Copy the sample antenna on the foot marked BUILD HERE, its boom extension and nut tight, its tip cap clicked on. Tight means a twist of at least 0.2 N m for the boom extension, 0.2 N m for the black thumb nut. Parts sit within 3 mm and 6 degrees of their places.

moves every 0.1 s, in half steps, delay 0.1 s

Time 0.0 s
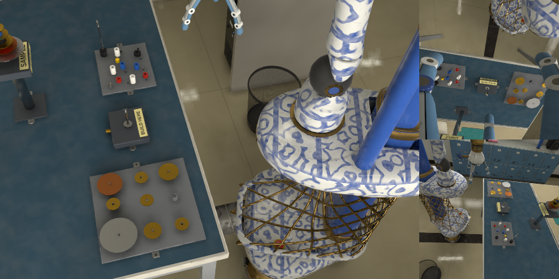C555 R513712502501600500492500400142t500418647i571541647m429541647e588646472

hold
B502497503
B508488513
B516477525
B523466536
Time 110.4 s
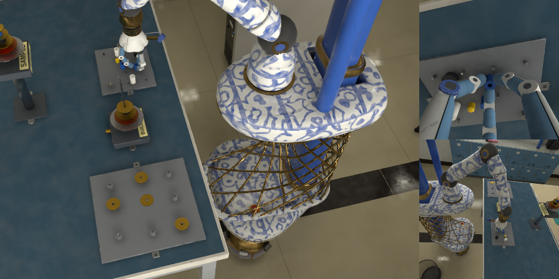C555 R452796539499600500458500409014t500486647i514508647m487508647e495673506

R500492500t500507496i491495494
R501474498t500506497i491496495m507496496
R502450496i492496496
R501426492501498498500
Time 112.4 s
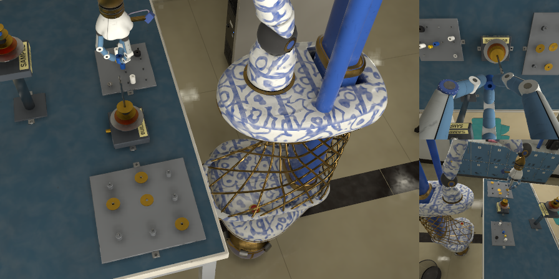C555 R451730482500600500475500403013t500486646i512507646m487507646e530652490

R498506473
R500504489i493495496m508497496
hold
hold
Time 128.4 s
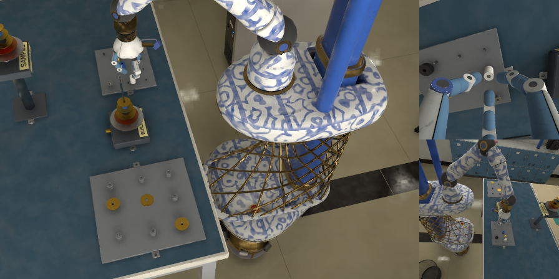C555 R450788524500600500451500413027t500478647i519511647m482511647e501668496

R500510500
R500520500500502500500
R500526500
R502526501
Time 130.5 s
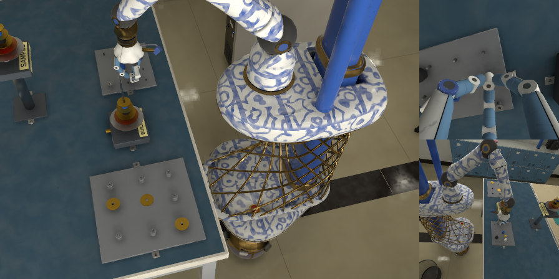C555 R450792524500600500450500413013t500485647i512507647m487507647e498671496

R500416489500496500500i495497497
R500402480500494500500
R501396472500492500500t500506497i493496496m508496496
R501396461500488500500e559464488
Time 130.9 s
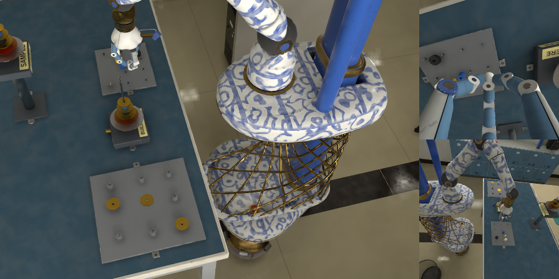C555 R450773521500600500453500412013t500485647i512507646m487507647e508663495

R500398454500488500500i492496496m509495495
R500404444499488497500
R501410437499486497500
R500416428500486500500
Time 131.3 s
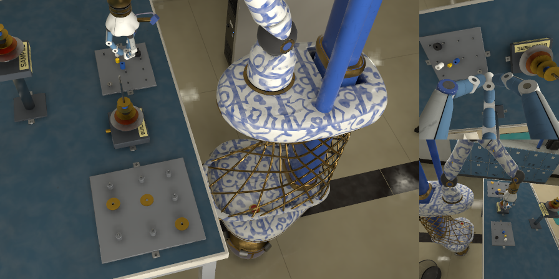C555 R450752511500600500462500408013t500485646i512507646m488507646e521655494

R499418421500486500500
R501426416499488497500
R501434411499488497500
R501448411498490499500
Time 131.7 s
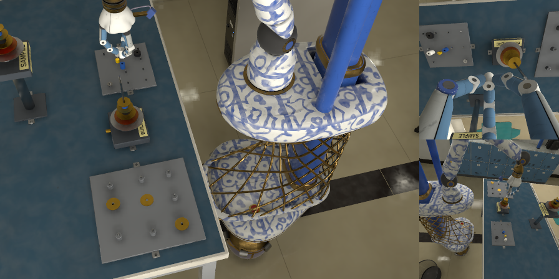C555 R450735493500600500471500404013t500485646i512507646m488507646e529652493

R501462416498494499500
R501482437
R500500459500498500500
R500506480
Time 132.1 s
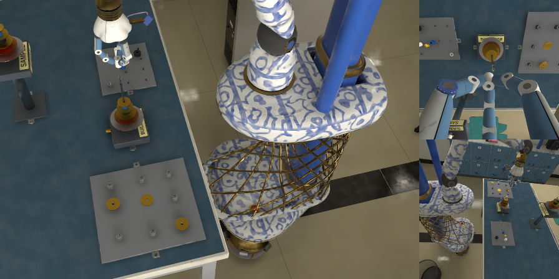C555 R450728478500600500474500403013t500485646i512507646m488507646e530652490

hold
hold
hold
R499516502t500507497m507494496
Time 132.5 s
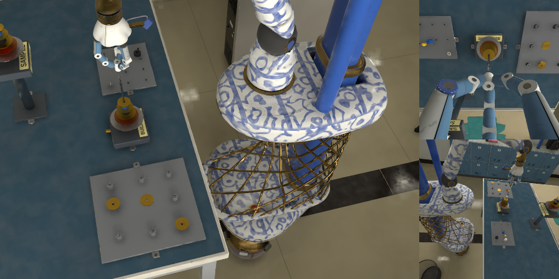C555 R450729476500600500475500403013t500485646i512507646m488507646e530653489

R499530502
R500530500
R500522500
R500516500e498504490
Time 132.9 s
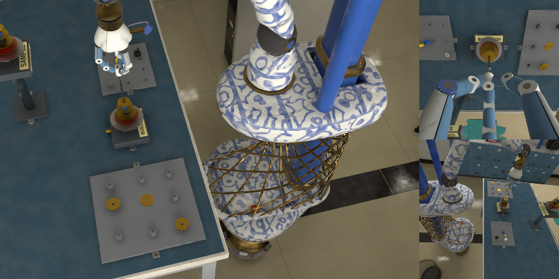C555 R450734476500600500475500403012t500485646i512507646m487507646e529653488

R500512500
hold
R500502500
R500500500
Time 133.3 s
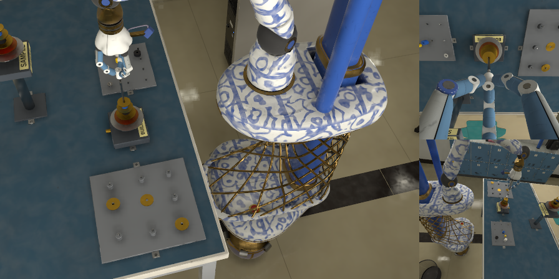C555 R450736476500600500475500403012t500485646i512507646m487507646e529654487

hold
R500502500
R500514500
R500530500
R500548500i494496497
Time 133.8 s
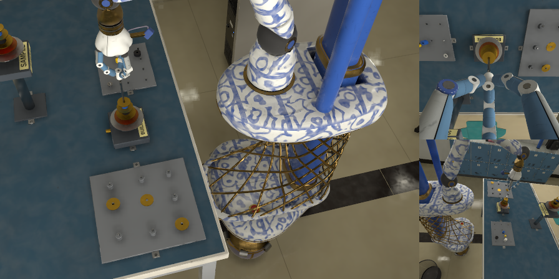C555 R450738476500600500475500403012t500485646i512507646m487507646e528654487

R500560500
R500566500
R500566500
R501562503
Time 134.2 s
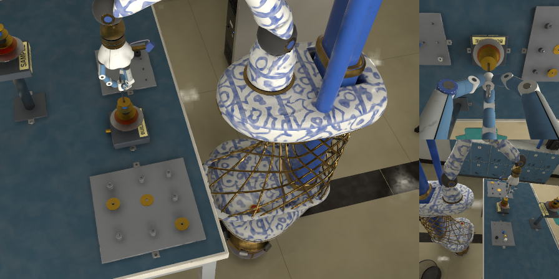C555 R450750476500600500475500403013t500485646i512507646m488507646e525656484

R500552500
R500536500
R500522500t500505498i495497498m506495497
R500510500t500502499i498499499m502498499
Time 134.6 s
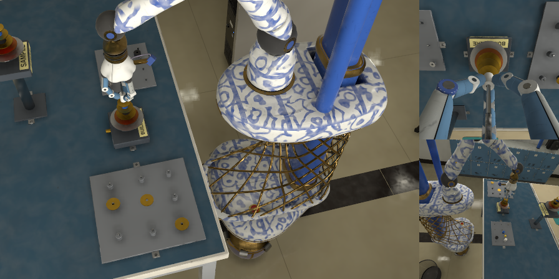C555 R450761476500600500475500403013t500485646i512507646m488507646e521658482

Rt500499500i501500500m499500500
R500498500t500499500i501501500m499501500
Rt500498500i502501500m498501500
Rt500498500i502501500m498501500
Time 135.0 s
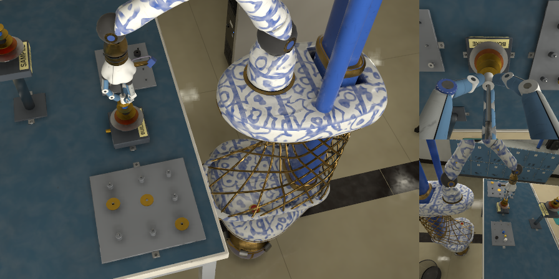C555 R450763476500600500475500403016t500484647i513507647m486508647e520659482

Rt500494500i505503500m495503500
Rt500489500i510506500m491505500
R500498500t500488500i512507500m489507500
R500484500m491505500
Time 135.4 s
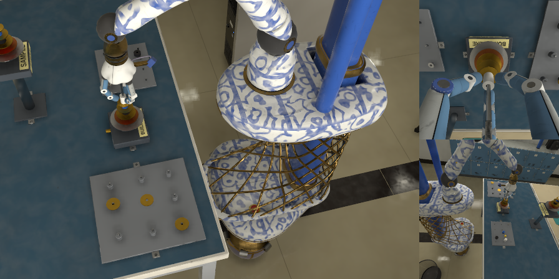C555 R450763476500600500475500403027t500477647i518510646m482511647e521659482

R502464501t500496500
R502438501
R500414500e528482512
R501408498e528484512
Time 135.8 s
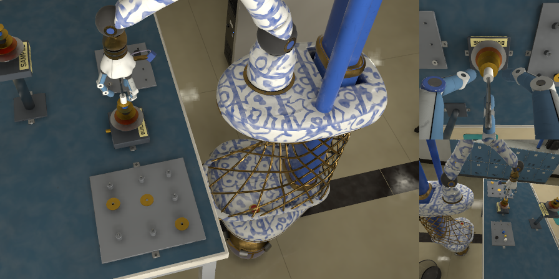C555 R451755476500600500475500403046t500469647i527515647m473515647e524657484

R501414494e521488511
R499436476
R498462454
R496494429
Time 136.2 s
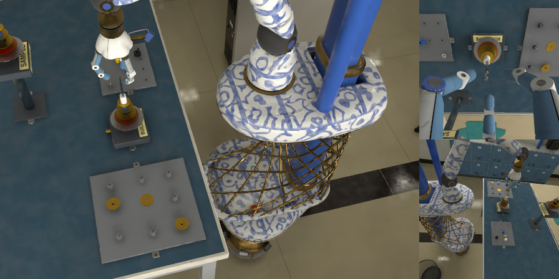C555 R450737474499600500475500403047t500469647i527515647m473516647e529654486

R495520411
R494538402
R494548402
R494556406
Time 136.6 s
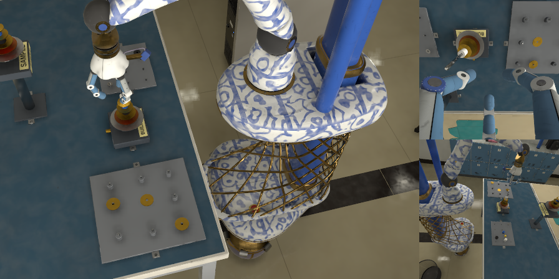C555 R449740456500600501475501403047t500469647i527515647m473516647e525658478

R494562408
R495568411e477546442
R496570413e479550443
R495574420e476552449
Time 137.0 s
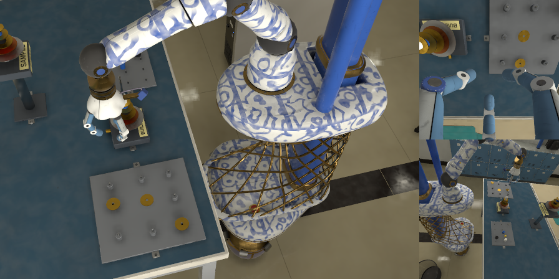C555 R448753436500600501475501403047t500469647i527515647m473516647e519667466

R495578424e475558452
R496582427e476562455
R495586430497500501500e477566457
R496588444e477564462
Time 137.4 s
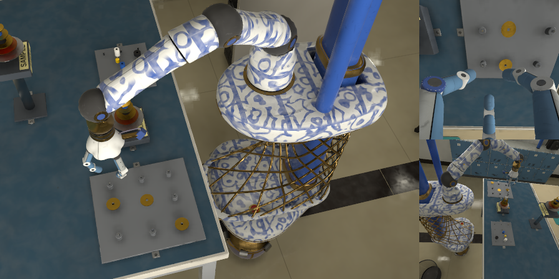C555 R447770419500600501475501403047t500469647i527515647m473516647e514680455

R497586457e481560468
R498570473
R499548487
R499524497
